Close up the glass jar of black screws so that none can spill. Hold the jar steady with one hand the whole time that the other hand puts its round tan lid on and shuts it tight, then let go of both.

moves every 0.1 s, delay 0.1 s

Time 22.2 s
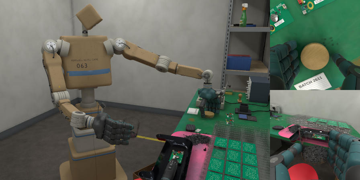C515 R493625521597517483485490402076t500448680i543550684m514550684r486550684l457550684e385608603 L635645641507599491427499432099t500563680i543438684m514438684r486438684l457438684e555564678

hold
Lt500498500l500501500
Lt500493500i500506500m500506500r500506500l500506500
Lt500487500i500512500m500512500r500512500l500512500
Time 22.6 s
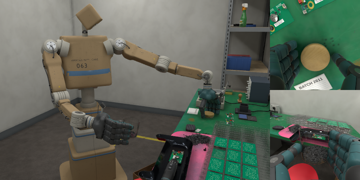C515 R492625521597517483485490402076t500448680i543550684m514550684r486550684l457550684e385608603 L636645641508599492426500432098t500563680i543439684m514439684r486439684l457439684e554564677

Lt500487500i500512500m500512500r500512500l500512500
Lt500488500i500512500m500512500r500512500l500512500
Lt500498500i500501500m500501500r500501500l500501500
Lt500487499i500504500m500504500r500504500l500504500
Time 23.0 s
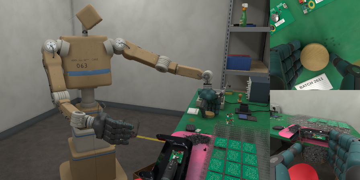C515 R493625521597517483485490402076t500448680i543550684m514550684r486550684l457550684e385608603 L636645642508599493426501432078t500553680i543449684m514449684r486449684l457449684e554564677

Lt500475496i500509499m500509499r500509499l500509499
Lt500468494i500513499m500513499r500513499l500513499
Lt500471494
Lt500469493i500516498m500517498r500516498l500516498
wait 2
L497489499
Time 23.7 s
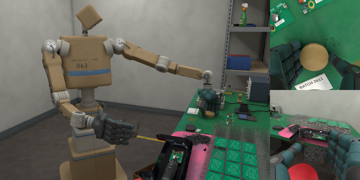C515 R493625521597517483485490402076t500448680i543550684m514550684r486550684l457550684e385608603 L636645642508599493426501432075t500550680i543449684m514449684r486449684l457449684e554564677

L496476498
L491464493496502500500
L483459486493506499500
L475467477491510499500
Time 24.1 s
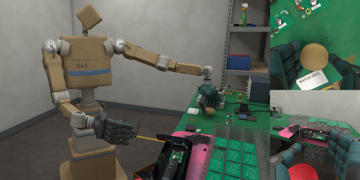C515 R493625521597517483485490402076t500448680i543550684m514550684r486550684l457550684e385608603 L634637640508599490426499433075t500550680i543449684m514449684r486449684l457449684e555564685

L469479469488513500500
L466486465487514500500
L467487466486514499500
L468488466486514499500
